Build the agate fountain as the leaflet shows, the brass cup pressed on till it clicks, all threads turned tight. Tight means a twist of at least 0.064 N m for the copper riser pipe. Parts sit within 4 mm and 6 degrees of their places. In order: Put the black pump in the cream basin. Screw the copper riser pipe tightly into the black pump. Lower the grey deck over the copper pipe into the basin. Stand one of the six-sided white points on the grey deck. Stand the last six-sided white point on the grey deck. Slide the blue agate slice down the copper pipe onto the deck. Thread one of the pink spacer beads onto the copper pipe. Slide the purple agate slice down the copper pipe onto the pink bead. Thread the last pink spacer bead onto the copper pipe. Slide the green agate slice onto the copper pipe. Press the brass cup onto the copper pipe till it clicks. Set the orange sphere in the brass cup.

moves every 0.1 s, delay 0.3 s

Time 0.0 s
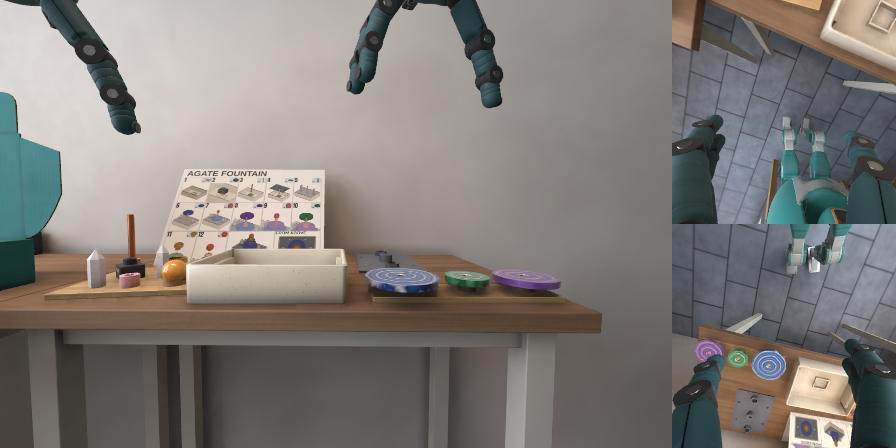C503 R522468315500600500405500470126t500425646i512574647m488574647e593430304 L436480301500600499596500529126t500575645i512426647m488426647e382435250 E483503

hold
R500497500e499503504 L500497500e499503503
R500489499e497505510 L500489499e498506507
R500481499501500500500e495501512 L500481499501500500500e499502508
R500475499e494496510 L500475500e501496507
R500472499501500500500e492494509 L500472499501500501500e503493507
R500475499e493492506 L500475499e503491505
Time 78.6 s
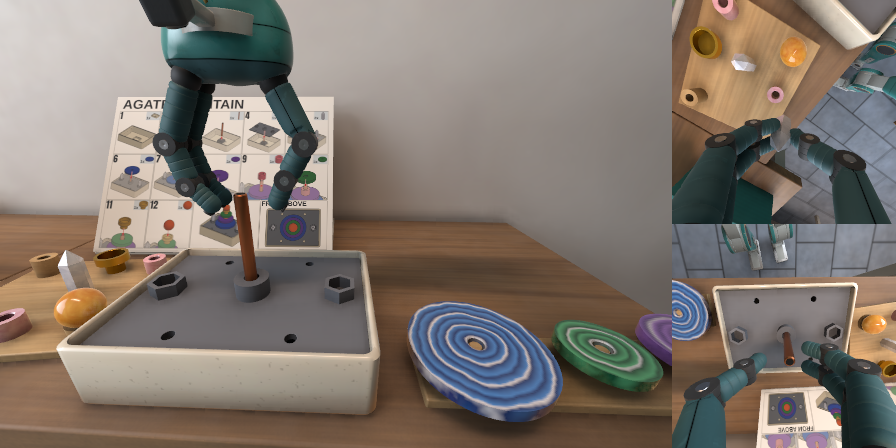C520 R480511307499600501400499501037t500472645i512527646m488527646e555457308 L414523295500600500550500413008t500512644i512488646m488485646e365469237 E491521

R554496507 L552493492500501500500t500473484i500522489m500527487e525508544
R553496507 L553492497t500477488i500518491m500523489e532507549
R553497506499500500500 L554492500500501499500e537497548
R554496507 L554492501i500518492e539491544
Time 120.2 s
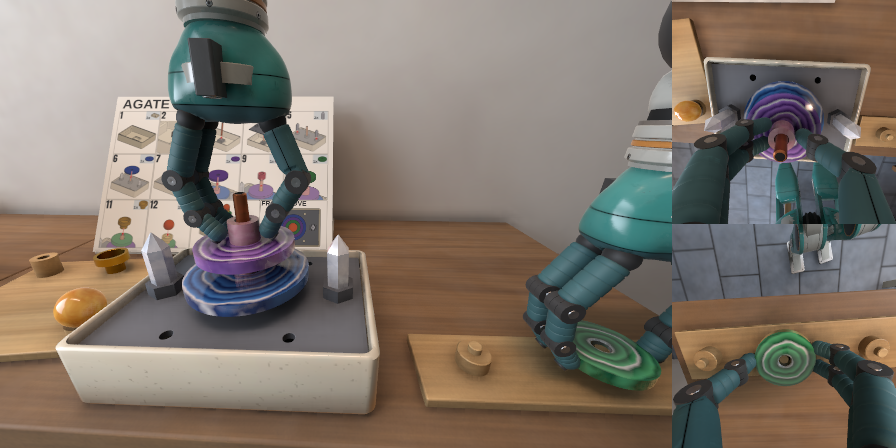C520 R557543294501600500400501505059t500462645i512538646m488538646e625463274 L479521306497600501600503495027t500522645i512478647m488478646e408465284 E491521

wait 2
R500488500 L500489500t500509500i500491500m500491500
R499476500 L499477500t500514500i500486500m500485500
R494467501 L497466501i500487500
R485464503 L493465503t500507500m500492500
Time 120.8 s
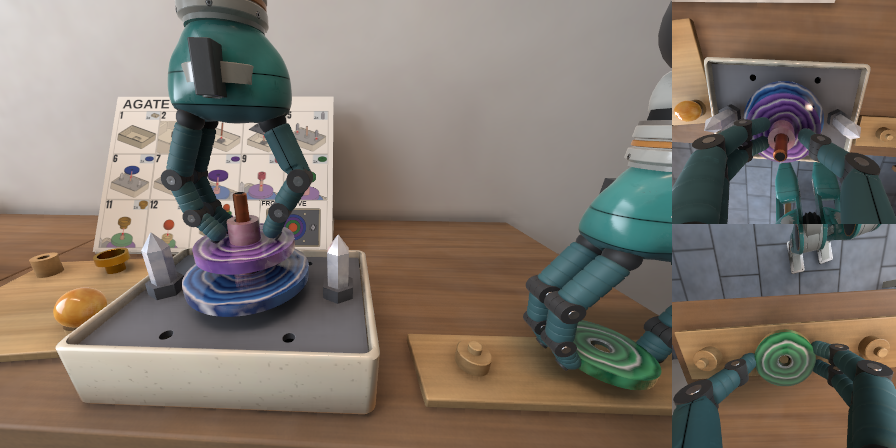C520 R557543294501600500400501505058t500462645i512537646m488538646e625463274 L479521306497600501600503495031t500525645i512477647m488477646e408465284 E491521

R472467505500500500500 L479477510
R460473507 L465495516499501499500
R452478508 L457510520
R448481509e455501541 L455518521
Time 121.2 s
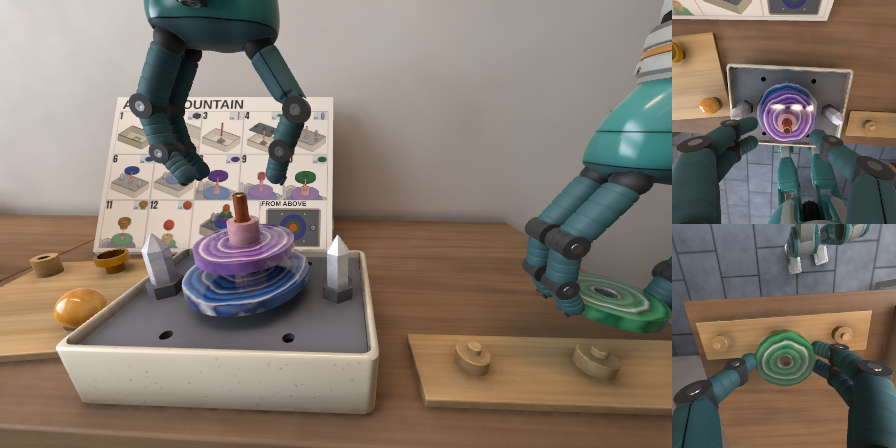C520 R552528295501600501400501505058t500462645i512537646m488538646e623458275 L476507308497600501600503495057t500538645i512463647m488463646e408458283 E491521

R449483508 L456522521500500500500
R449483508 L456522520
R448483508 L456523520500500499500
R449483509 L456522520
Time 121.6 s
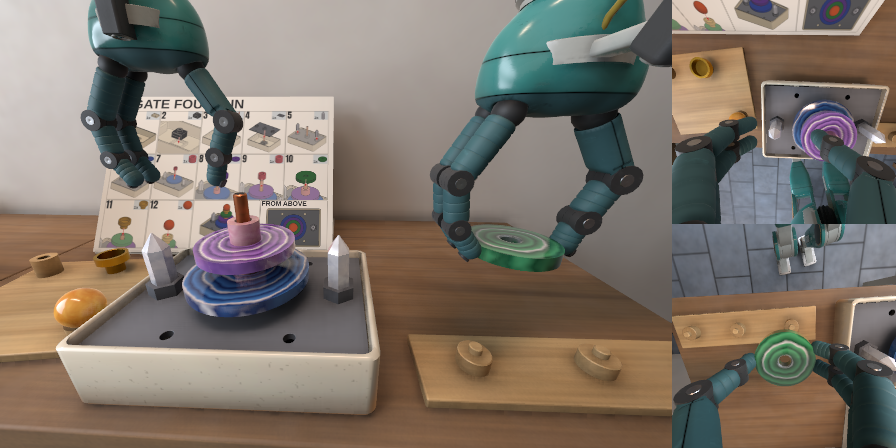C520 R531519299501600500400501505058t500462645i512537646m488538646e608459291 L458512316498600500600502494058t500538645i512463647m488462646e397460277 E491521

R449483509 L455522520
R449483509501500501500e449489512 L456522520500500500500
R449483508 L458521519
R450484508 L462519517500500500500
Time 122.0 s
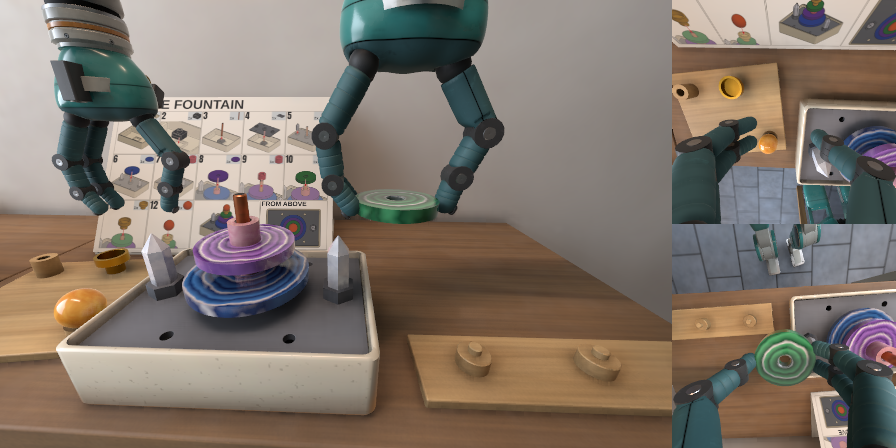C520 R508511302501600500400501506058t500462645i512537646m488538646e585458303 L439522325500600499600500494059t500538645i512463647m488462646e389465271 E491521

R455489508 L472516513
R463495507 L483512509500500500500
R478506504 L492506504
R491514501
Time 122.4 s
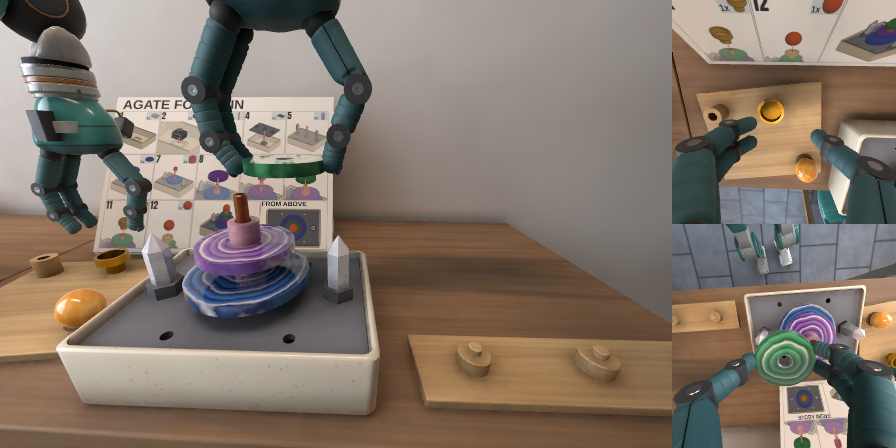C520 R486504305500600500400500505058t500462645i512537646m488538646e563454307 L421531333501600499600499494059t500538645i512463647m488462646e385469268 E491521

R498511500
L501500500
hold
hold
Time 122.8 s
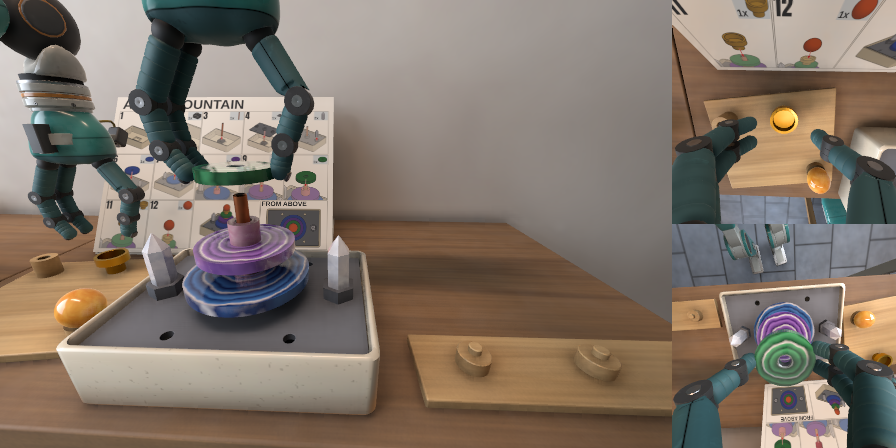C520 R478507307500600500400500505058t500462645i512537646m488538646e552455307 L418533335501600499600499494059t500538645i512463647m488462646e385471268 E491521

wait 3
R501503500
R501506499501500500500
R501506499
R500505500
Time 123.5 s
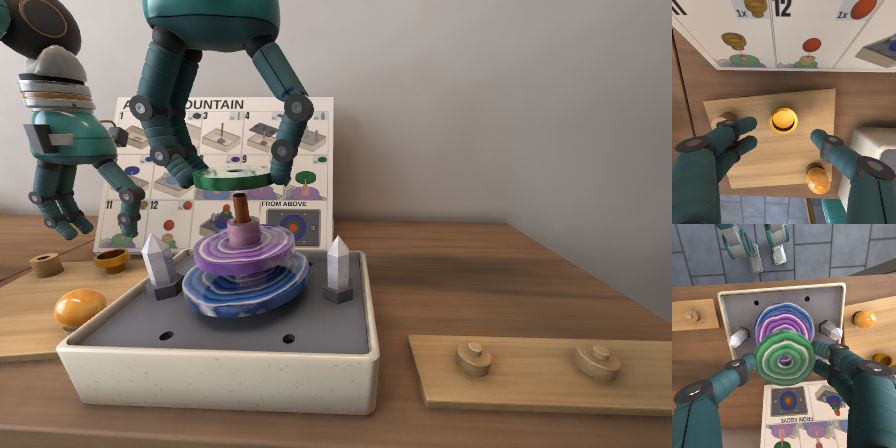C520 R478508307500600500400500505058t500462645i512537646m488538646e552456308 L418533335500600499600499494059t500538645i512463647m488462646e385471268 E491521

R500505501
R500505500 L500501500t500496500i500504500m500504500
R500506500 L500507500i500503500m500503500
R500507500 L500513500t500497500i500503500
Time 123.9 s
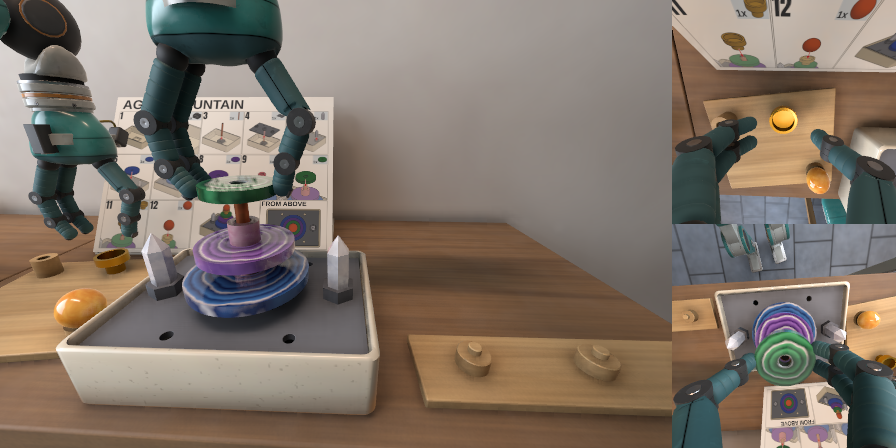C520 R478511307500600501400500505058t500462645i512537646m488538646e552457308 L418533335501600499600499494059t500538645i512463647m488462646e385471268 E491521

R500507500 L501516500t500495500i500504500m500504500
R500507500 L501516500501499500500t500489498i500509499m500508499
R500507500 L500516500t500501500i500501500m500501500
R500507500 L500513500i500498500
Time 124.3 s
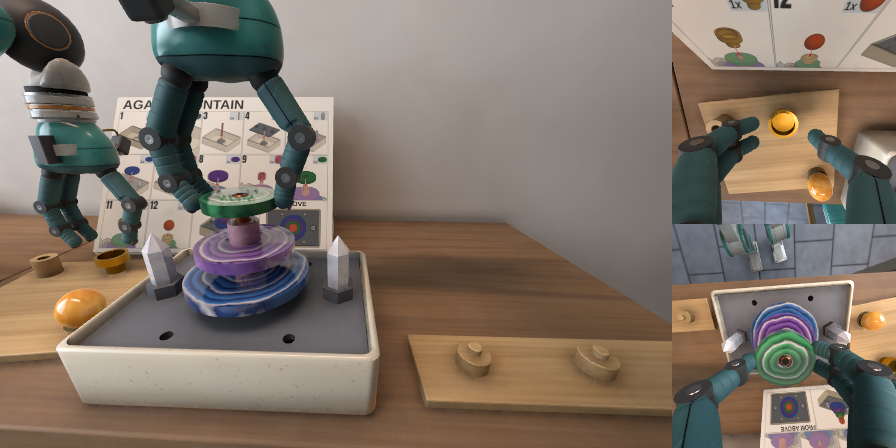C520 R478513307500600501400500506058t500462645i512537646m488538646e552459308 L418537335501600499600499494052t500535645i512466647m488465646e385472268 E491521

L500507500t500506501
hold
R500500499 L500500500
hold
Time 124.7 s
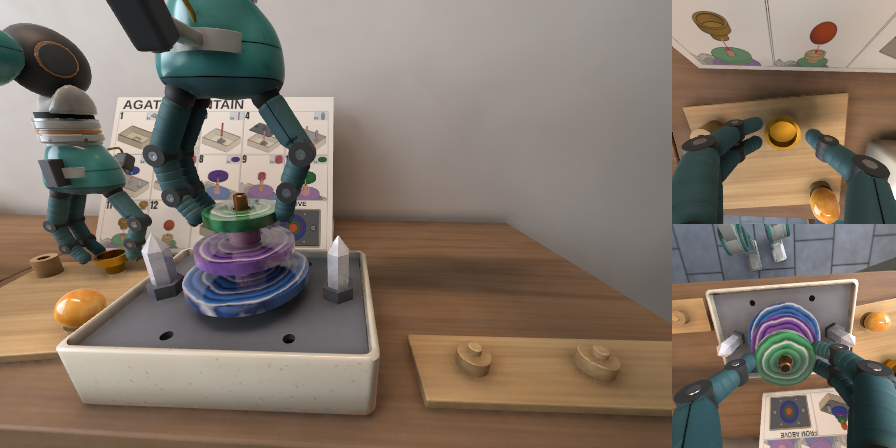C520 R478517307500600501400500506058t500462645i512537646m488538646e552461308 L419543335500600499600500495048t500533645i512468646m488468646e386475268 E491521

Rt500513498i500490499m500489499 Lt500496500i500504500m500504500
Rt500505500i500497500m500496500 Lt500488500i500512500m500511500
Rt500499500i500501500m500501500 Lt500488500m500511500
Rt500498500i500502500m500502500 Lt500496500i500503500m500502500
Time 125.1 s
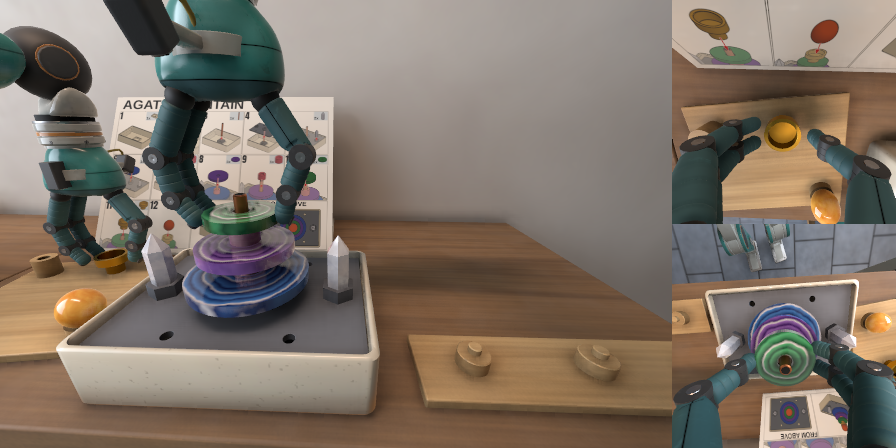C520 R478517306500600501400500506058t500462645i512537646m488538646e552461308 L418543335500600500600499495050t500534645i512467646m488467646e386476268 E491521

Rt500497500i500503500m500503500 Lt500485495i500511497m500511497
Rt500496500i500504500m500504500 Lt500472487i500522492m500521492
Rt500496500i500504500m500504500 Lt500465481i500529488m500528489
Rm500502500 Lt500468483
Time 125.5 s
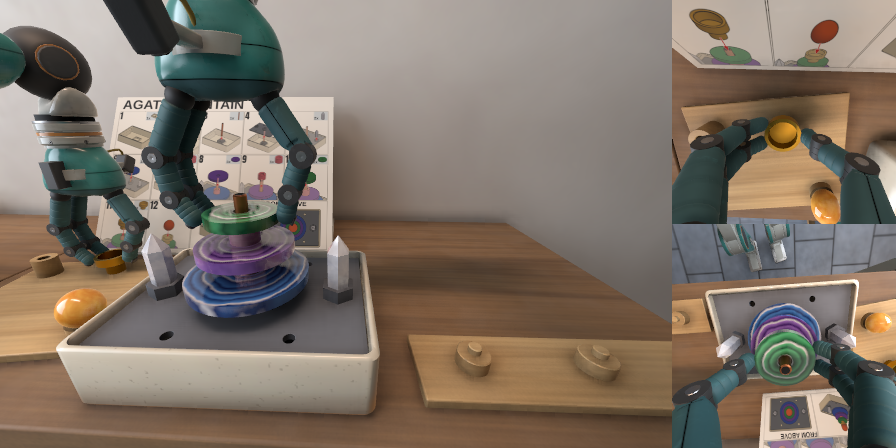C520 R478517306500600501400500506063t500460646i512539646m488540647e552461308 L418543335501600500600499495034t500526646i512475647m488475646e386476268 E491521

Rm500501500 Lt500467483i500530488m500529489
hold
Li500530487m500529488
hold
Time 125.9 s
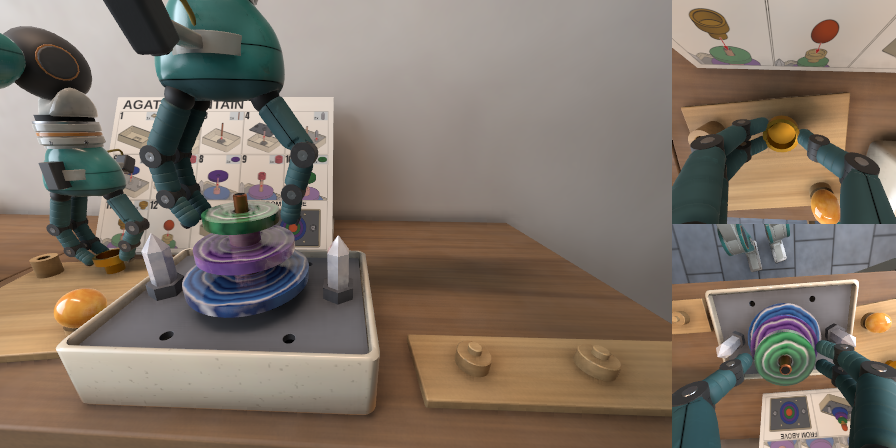C520 R478517306500600501400500506070t500456646i512543646m488543647e552461308 L418543335501600500600499495029t500522644i512476646m488476646e386476268 E491521

hold
R500490500e500490499 L501489500
R501478501 L502478499
R506468501 L506468497t500468484i500529488m500529489
R514467501 L513465494
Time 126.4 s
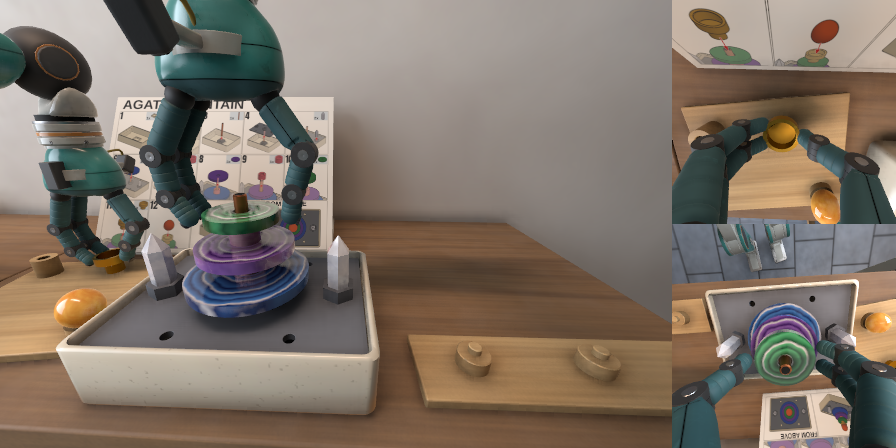C520 R478516306500600501400500506070t500456646i512543646m488543647e552461308 L419543335500600499600499495029t500522644i512476646m488476646e386476268 E491521

R529473504 L525466489e502481503
R543484506 L535471484499500501500
R551493507499500499500 L541476481
R552498507 L544478480t500469485m500528489
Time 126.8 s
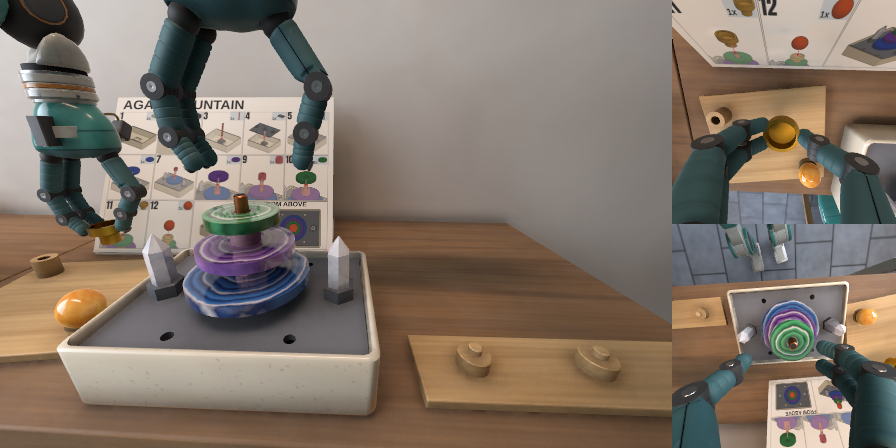C520 R482503307500600501400500505070t500456646i512543646m488543647e555454307 L423529333501600500600499495029t500522644i512476646m488476646e385470267 E491521

R552500508 L544480480500501500500
R552499508e549498485 L544480480
R552499507 L544479480500500501500
R552499507 L543479479
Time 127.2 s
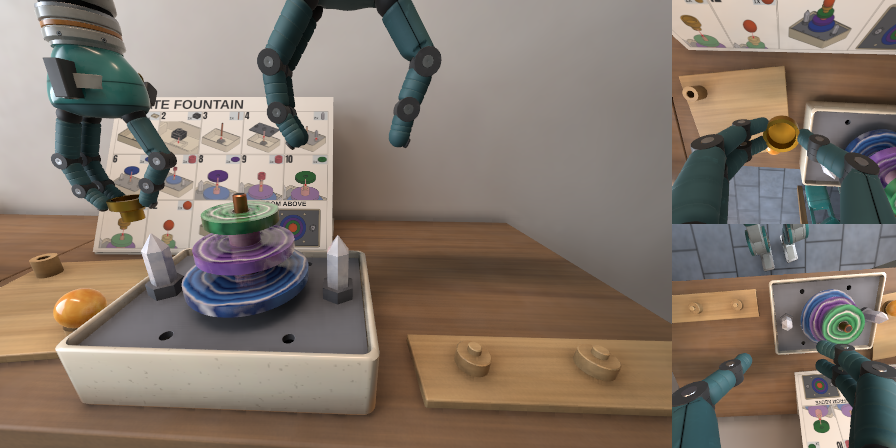C520 R504500310500600501400500505070t500456646i512543646m488543647e575453305 L441519324499600499600501495029t500522644i512476646m488476646e388464270 E491521

R552499508 L543479480
R552500508 L543480480e525486514
R552500508 L541481481
R551499507 L536484483
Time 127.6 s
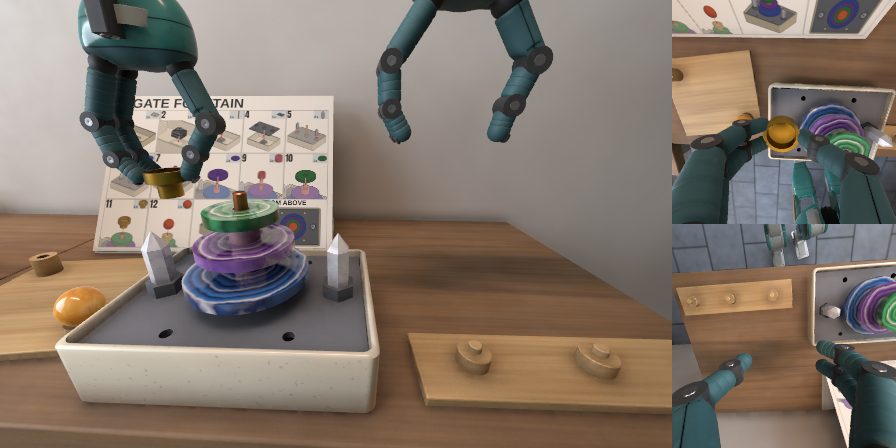C520 R527499314500600501400500505070t500456646i512543646m488543647e596452298 L459509315498600500600502495029t500522644i512476646m488476646e395460276 E491521

R549500507 L526495488
R544499507 L515504493
R534499506 L506506497
R523500504
